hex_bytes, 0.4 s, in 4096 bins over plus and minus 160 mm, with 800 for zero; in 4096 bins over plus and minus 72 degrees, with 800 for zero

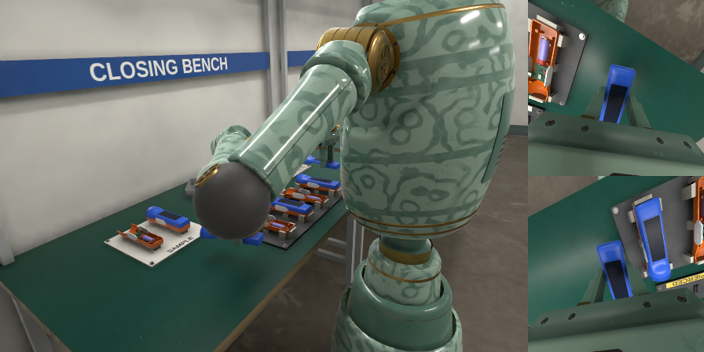R 207 366 1089, -1 100 0, -69 0 -73, 37. L -71 376 634, 0 100 0, -37 0 -93, 37. Base. Camera 452, -2 35 94, 100 5 0

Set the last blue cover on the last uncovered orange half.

964C9180A7FC8097A0B7E8954AA7E080C8058AEB7E800800800
